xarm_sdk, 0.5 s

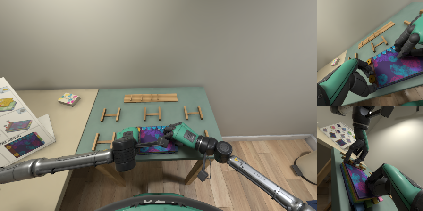R 360 -33 37, 36 55 -75, 38 65 66, 0, tips 14 49 121, 23 53 126, 3 53 127, -13 47 122, -27 49 109. L 320 90 46, 0 0 -100, -98 -21 0, 25, tips 15 -25 124, 24 -67 125, 6 -64 125, -10 -40 66, -21 -39 60. Base. Head 0 48. Camera 95 0 566, 64 0 -77, 0 -100 0
right.set_servo_cartesian([360.2, -32.8, 36.6, 139.0, 1.1, 148.5])
right.set_gripper_position(0)
right.move_thumb(13.9, 49.5, 121.2)
right.move_index(22.6, 52.8, 126.4)
right.move_middle(3.3, 52.8, 126.5)
right.move_ring(-12.7, 46.9, 121.6)
right.move_little(-27.4, 48.9, 109.3)
left.set_servo_cartesian([320.1, 89.9, 46.1, 180.0, 0.0, -77.7])
left.set_gripper_position(225)
left.move_thumb(15.2, -25.2, 124.4)
left.move_index(23.8, -67.0, 124.8)
left.move_middle(6.2, -64.3, 125.3)
left.move_ring(-9.7, -40.1, 66.2)
left.move_little(-21.4, -39.0, 59.8)
base.move(0.0, 0.0, 0.0)
head.move(-0.1, 47.8)

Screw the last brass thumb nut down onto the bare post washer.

right.set_servo_cartesian([360.3, -34.0, 25.2, 140.1, 0.5, 148.5])
right.move_thumb(15.9, 48.1, 122.4)
right.move_index(20.9, 44.2, 123.5)
right.move_middle(4.1, 46.3, 124.3)
right.move_little(-27.4, 48.8, 109.3)
left.set_servo_cartesian([322.5, 90.2, 44.7, 180.1, 0.0, -89.1])
left.set_gripper_position(179)
left.move_thumb(15.1, -24.4, 124.3)
left.move_index(23.7, -58.2, 125.6)
left.move_middle(6.2, -61.3, 125.6)
left.move_ring(-9.7, -40.2, 66.4)
left.move_little(-21.3, -39.0, 59.8)
base.move(0.0, 0.1, 0.0)
head.move(-0.3, 47.7)
